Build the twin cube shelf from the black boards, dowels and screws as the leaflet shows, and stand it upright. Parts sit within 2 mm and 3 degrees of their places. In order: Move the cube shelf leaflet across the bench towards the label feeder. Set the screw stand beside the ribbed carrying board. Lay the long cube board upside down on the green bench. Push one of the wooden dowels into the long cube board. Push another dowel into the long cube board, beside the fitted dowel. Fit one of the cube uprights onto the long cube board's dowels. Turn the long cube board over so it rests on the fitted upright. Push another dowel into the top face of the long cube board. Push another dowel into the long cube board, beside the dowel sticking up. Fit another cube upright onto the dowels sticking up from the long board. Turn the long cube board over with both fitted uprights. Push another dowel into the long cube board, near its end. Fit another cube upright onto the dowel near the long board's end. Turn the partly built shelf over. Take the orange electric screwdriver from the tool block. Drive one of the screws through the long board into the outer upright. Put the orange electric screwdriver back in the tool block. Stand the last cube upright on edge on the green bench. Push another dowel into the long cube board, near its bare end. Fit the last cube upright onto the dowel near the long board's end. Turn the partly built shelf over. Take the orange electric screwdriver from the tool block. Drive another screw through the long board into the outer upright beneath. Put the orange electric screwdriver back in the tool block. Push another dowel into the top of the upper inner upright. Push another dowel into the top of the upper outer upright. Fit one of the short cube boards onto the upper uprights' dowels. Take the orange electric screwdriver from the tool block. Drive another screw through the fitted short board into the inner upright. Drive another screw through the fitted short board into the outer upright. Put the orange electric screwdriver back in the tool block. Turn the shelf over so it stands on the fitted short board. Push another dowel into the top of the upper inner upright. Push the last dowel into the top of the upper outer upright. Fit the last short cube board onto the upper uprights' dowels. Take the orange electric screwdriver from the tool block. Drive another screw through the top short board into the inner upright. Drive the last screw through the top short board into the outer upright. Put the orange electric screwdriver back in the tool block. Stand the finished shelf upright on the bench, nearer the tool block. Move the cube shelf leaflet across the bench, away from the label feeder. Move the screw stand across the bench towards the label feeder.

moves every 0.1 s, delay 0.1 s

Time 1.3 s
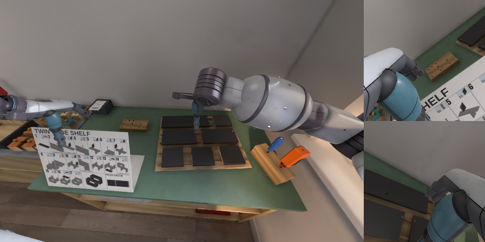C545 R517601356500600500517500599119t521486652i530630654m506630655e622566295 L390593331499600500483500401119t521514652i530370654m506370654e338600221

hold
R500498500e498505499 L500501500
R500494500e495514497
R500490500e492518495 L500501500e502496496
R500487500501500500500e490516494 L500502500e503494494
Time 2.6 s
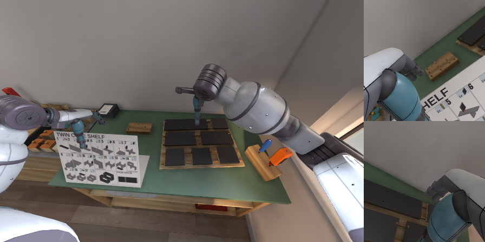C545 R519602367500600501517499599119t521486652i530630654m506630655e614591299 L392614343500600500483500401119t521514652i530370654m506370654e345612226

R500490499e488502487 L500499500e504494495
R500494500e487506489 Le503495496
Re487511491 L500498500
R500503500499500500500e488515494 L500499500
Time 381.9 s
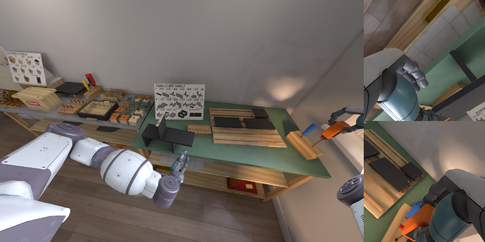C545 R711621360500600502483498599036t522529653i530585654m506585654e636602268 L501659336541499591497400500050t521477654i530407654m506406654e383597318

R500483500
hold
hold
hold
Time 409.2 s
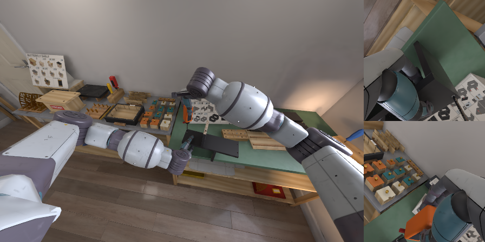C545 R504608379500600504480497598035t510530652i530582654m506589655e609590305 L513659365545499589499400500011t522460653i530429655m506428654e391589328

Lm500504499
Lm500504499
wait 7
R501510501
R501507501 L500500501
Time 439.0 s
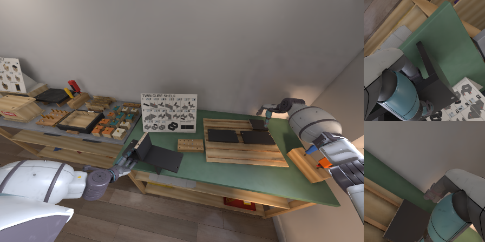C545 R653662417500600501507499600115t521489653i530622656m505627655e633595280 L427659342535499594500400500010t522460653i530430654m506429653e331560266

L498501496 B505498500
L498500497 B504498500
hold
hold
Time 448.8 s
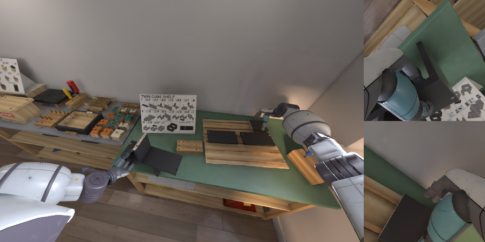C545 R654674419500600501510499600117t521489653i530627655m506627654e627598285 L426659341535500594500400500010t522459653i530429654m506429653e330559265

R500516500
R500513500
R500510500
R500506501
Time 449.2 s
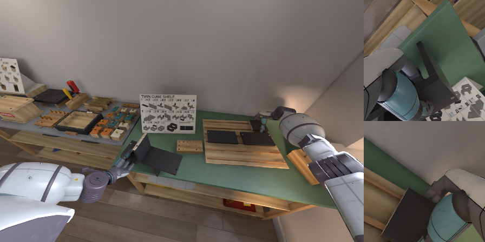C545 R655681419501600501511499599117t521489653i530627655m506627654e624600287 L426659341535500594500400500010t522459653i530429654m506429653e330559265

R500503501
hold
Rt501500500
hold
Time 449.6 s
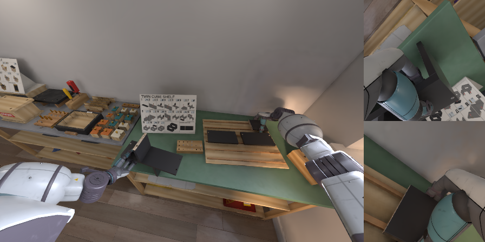C545 R654682420501600501511499599118t522489653i530627655m506627654e622600287 L426659341535500594500400500010t522459653i530429654m506429653e330559265

hold
Rt500505501i500497500m500496500
Rt500507501i500495500m500494500
Rt500502500
Ri500501500m500494500
Rt500508502i500495502m500497501
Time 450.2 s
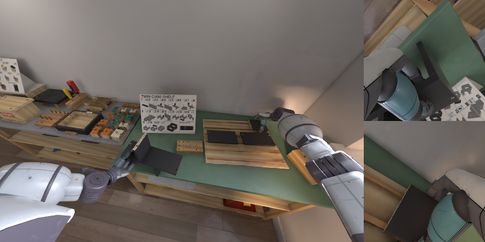C545 R654682420501600501511499599110t522493653i530623654m506622654e622600287 L426659341535500594500400500010t522459653i530429654m506429653e330559265

Rt500527504i499484503m500493501
Rt501544501i499473502m500488500
Rt501547500i499471502m500484500
hold
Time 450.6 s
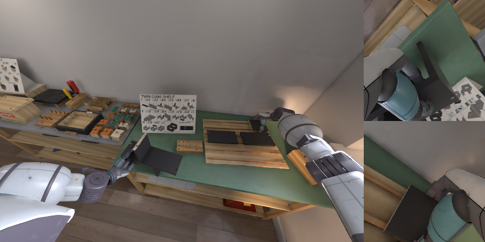C545 R654682420501600501511499599105t522497654i530621655m506622655e622600287 L426659341535500594500400500010t522459653i530429654m506429653e330559265

Rt501543500
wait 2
R500497500
R500492500
R500484500
R500476500
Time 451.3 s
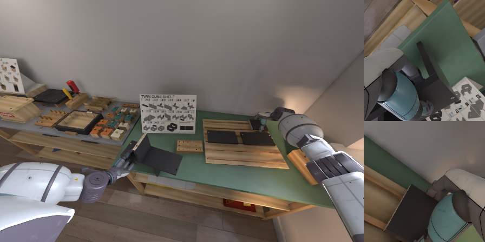C545 R654680419501600501511499599104t522497654i530621655m506622655e624600286 L426659341535500594500400500010t522459653i530429654m506429653e330559264

R500467500 Lt502485496m500505498
R500462500e517487491
R500466500e514487493
R500476500500500501500e509491496
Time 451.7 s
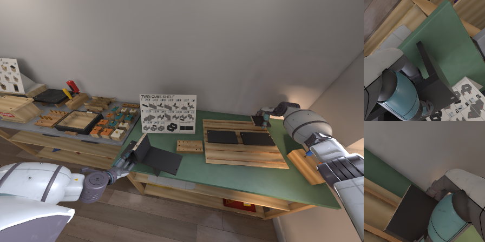C545 R654669420502600502511498599104t522497654i530621655m506622655e629597283 L426659341535500594500400500010t522459653i530429654m506429653e330559264

R500488500
hold
hold
hold
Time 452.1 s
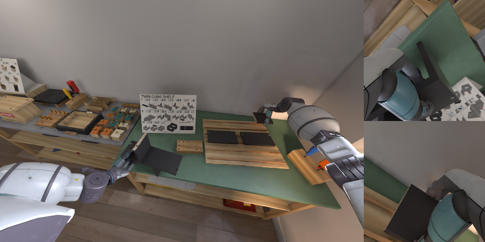C545 R654662419501600502511498599104t522497654i530621655m506622655e631594282 L426659341535500594500400500010t522459653i530429654m506429653e330559265

hold
L501500501
L502500501 B499501500
L503500501 B499502500
L503500501 B499503500
L504500501 B499504500
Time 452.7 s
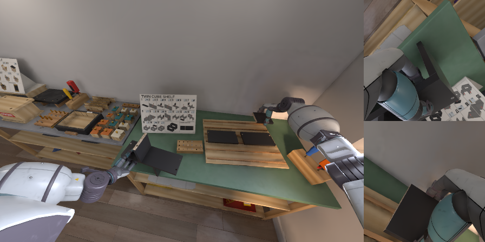C545 R654662419501600502511498599104t522497654i530621655m506622655e631594282 L427659341535500594500400500010t522459653i530429654m506429653e330560265

L504500501 B498504500
L505500502 B497505500
L506500502 B497505500
L506500502 B497506500
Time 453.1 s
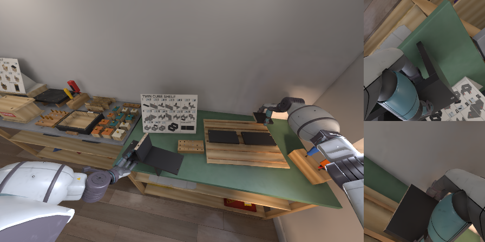C545 R654662419501600502511498599104t522497654i530621655m506622655e631594282 L429659342535500594500400500010t522459653i530429654m506429653e331561267

L507500502 B497506500
L508500502 B497507500
L508500502 B496508500
L509500503 B496509500
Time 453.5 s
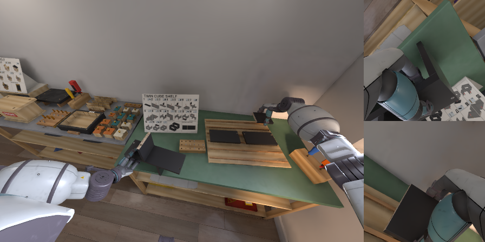C545 R654662419501600502511498599104t522497654i530621655m506622655e631594282 L432659343535500594500400500010t522459653i530429654m506429653e332563269

L510500503 B495509500
L510500503 B495510500
L511500503 B495510500
L511500503 B495511500
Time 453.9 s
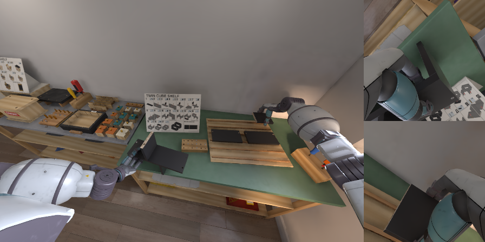C545 R654662419501600502511498599104t522497654i530621655m506622655e631594282 L435659344535500594500400500010t522459653i530429654m506429653e334565272

L512500503 B495511500
L512500503 B494512500
L513500504 B494512500
L513500504 B494513500
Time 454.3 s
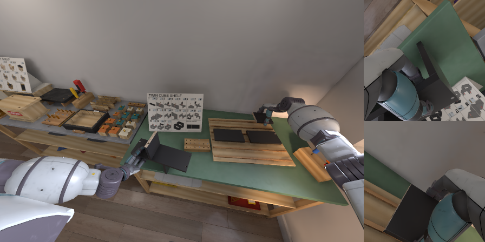C545 R654662419501600502511498599104t522497654i530621655m506622655e631594282 L440659345535499594500400500010t522459653i530429654m506429653e336568276

L514500504 B494513499
L514500504 B493513499
L515500504 B493514500
L516500504e510507516 B493514500
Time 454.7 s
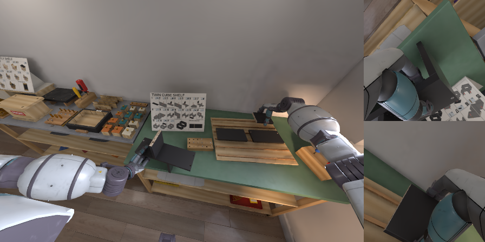C545 R655662419501600501511498599104t522497654i530621655m506622655e631594282 L446659347535499594500400500010t522459653i530429654m506429653e339571281

L515500504 B493515500
L516500505 B492515500
L516500505 B492515500
L516500505 B492515500
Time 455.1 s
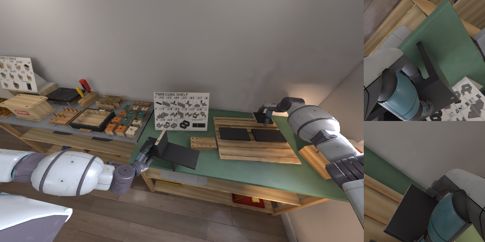C545 R654663419501600501511498599104t522497654i530621655m506622655e630594282 L453659349535499594500400500010t522459653i530429654m506429653e343575288

L517500505 B493516500
L517500505 B493516500
L517500505 B492516500
L517500505 B492516500
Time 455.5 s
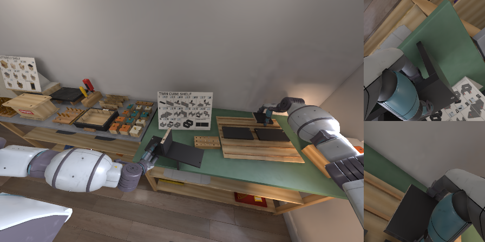C545 R655662420501600502511498599104t522497654i530621655m506622655e630594282 L460659351535499594500400500010t522459653i530429654m506429653e348579293

L517500505 B492517500
L517500505 B492517500
L517500505 B491517500
Rt500543500i500471502 L517500505e515506516 B492517500
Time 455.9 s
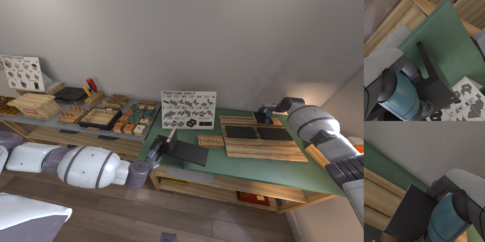C545 R654662420501600502511498599104t522497654i530621655m506622655e630594282 L467659353535499594500400500010t522459653i530429654m506429653e353583299

L518500505 B492517500
L518500505 B492516499
L517500505 B492516499
L518500505 B492517500
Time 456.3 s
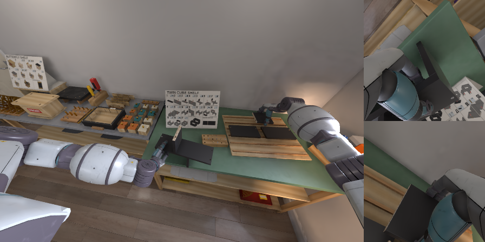C545 R655662419501600502511498599104t521497654i530621655m506622655e631594282 L474659355535499594500400500010t522459653i530429654m506429653e359585305

L518500505 B492517500
L518500505 B492516500
L517500505 B492516500
L517500505 B492516500
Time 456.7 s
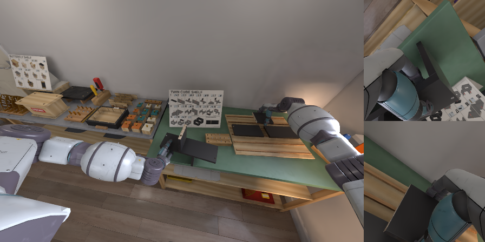C545 R655662419501600502511498599104t521497654i530621655m506622655e632594282 L481659357535499594499400500010t522459653i530429654m506429653e365588308

L517500505 B492516500
L517500505 B492516500
Rt502543500 L516500505 B492516500
L516500504e515503512 B492515500
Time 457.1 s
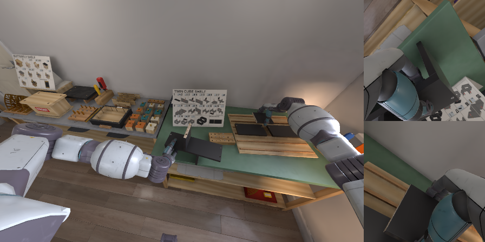C545 R654662419501600502511498599104t521497654i530621655m506622655e630594282 L488659359535499594499400500010t522459653i530429654m506429653e371591313

L515500504 B493514500
L515500504 B493514500
L515500504 B493514500
L515500504 B493514499
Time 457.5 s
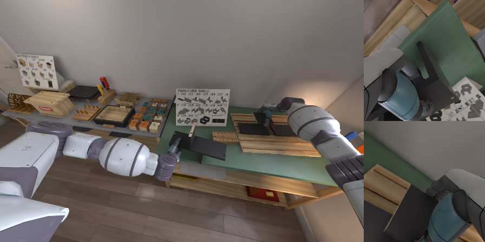C545 R654662419501600502511498599104t521497654i530621655m506622655e631594281 L494659361535499594500400500010t522459653i530429654m506429653e377592317

L514500504 B494514499
Rt503543500i499471502 L514500504 B494513500
L514500504 B494512500
L513500504 B494512500
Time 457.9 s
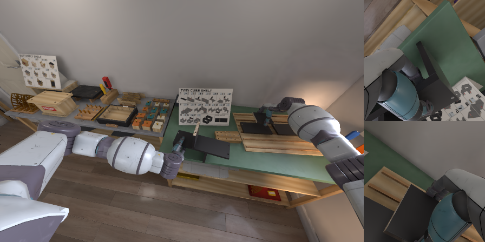C545 R655662419501600502511498599104t521497654i530621655m506622655e632594282 L500659363535499594499400499010t522459653i530429654m506429653e382594320

L512500503 B494512500
L511500503 B494511500
L511500503 B495510500
L511500503 B495510500
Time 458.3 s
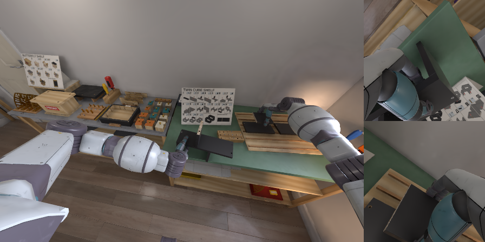C545 R655662419501600502511498599104t522497654i530621655m506622655e631594282 L505659364535499594499400500010t522459653i530429654m506429654e387596322

L510500503 B496510500
L509500502 B496509500
L508500502 B496508500
L508500502 B496507500
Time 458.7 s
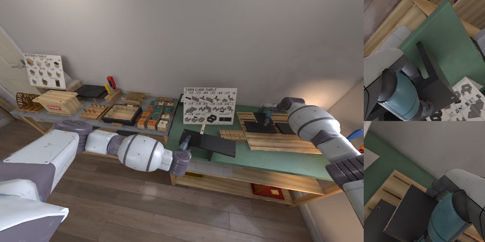C545 R654662419501600502511498599104t522497654i530621655m506622655e632594282 L509659365535499594499400500010t522459653i530429654m506429654e390597323

L507500502 B497507500
L506500502 B497506500
L506500502 B497506500
L505500502 B497505500
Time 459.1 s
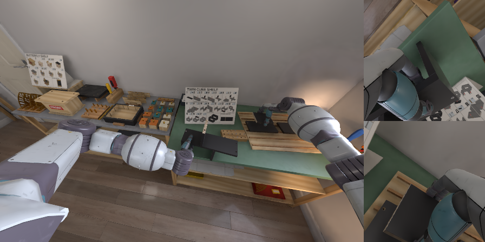C545 R654662419501600502511498599104t522497654i530621655m506622655e631594282 L512659366535499594499400500010t522459653i530429654m506429654e393597324

L504500501 B498504500
L503500501 B498504500
L503500501
L502500500 B499502500
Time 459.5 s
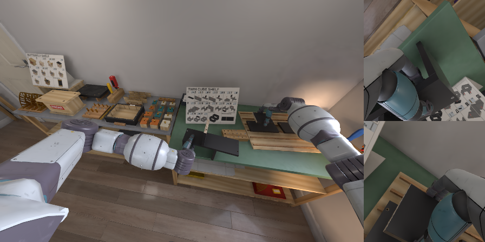C545 R654662419501600502511498599104t522497654i530621655m506622655e631594282 L514659367535499594499400500010t522459653i530429654m506429654e395598325

L501500500 B499502500
L501500500
Lt501485495m500506497
L500500500
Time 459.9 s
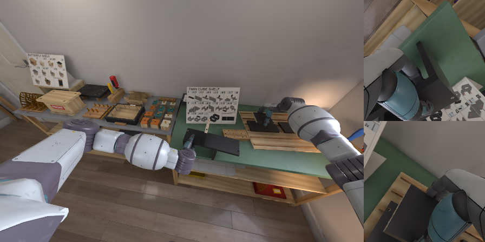C545 R654662419501600502511498599104t522497654i530621655m506622655e631594282 L515659367535499594499400500010t522459653i530429654m506429654e396598325

hold
hold
R499499498500500498500 L501500500
R498498495500500495500
R496497489500499491500 L501500499
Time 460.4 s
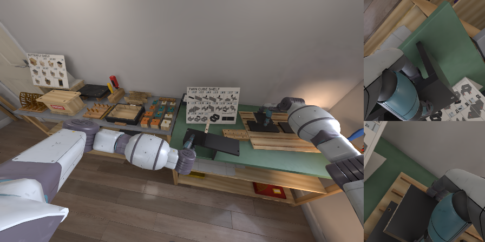C545 R654662419502600502511498599104t522497654i530621655m506622655e632594281 L515659367534499594499400500010t522459653i530429654m505429653e396598325

R493497485500498488500
R492497480500498485500
R491496478500498483500
R491496476499498482500
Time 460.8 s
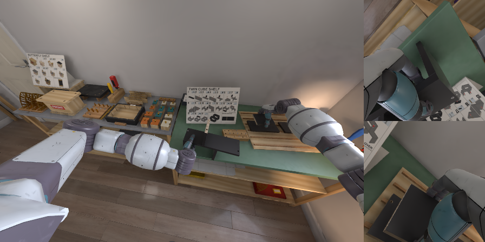C545 R652661412521598502508496600104t522497654i530621655m506621655e639596270 L515659367534499594499400500010t522459653i530429654m505429653e396598325

R490496475499498481500
R491496473500498481500 L501500500
R491496472500498482500
R493496470500498482500e511499480
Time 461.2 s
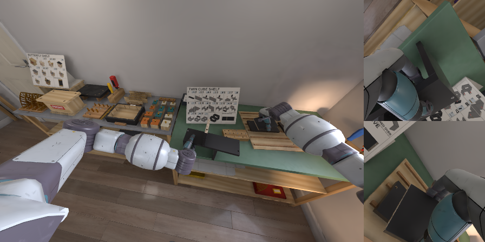C545 R650659403543590503505495600104t522497654i530621655m506621655e643596263 L515659367535499594499400500010t522460653i530429654m505429653e396598325

R492496469499498482500e510498480
R493497466499498481500e510499480
R493498465500498481500e509500479
R492500463500498482500
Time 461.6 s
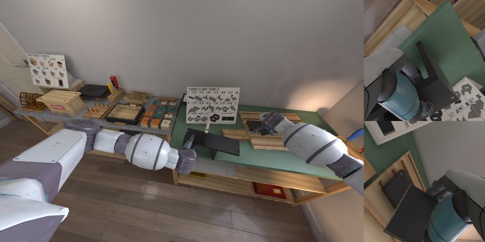C545 R648657390565576505500494600104t522497654i530621655m506621655e648596254 L515659367535499594499400500010t522459653i530429654m505429653e396598325

R493498462500498482500
R493500461499498481500
R492503461499498481500
R491504462500498481500e504502484
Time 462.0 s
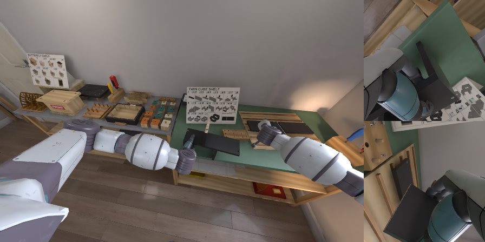C545 R645655373584554508494493600104t522497654i530621655m506621655e652597242 L515659367535499594499400500010t522460653i530429654m505429653e396598325

R491505462500498481500
R490506463500498481500
R490507464499498481500
R490509465499498481500
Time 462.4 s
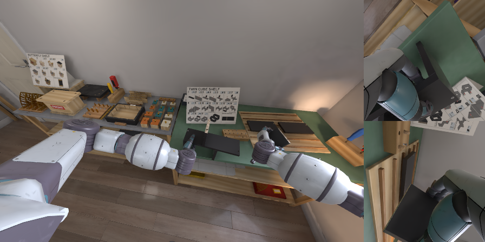C545 R641656357594531512489495599104t522497654i530621655m506621655e653598235 L515659367535499594499400500010t522460653i530429654m505429653e396598325

R490510467500498481500
R490513470500498483500e496509494
R492516476500499485500
R495521484500499490500
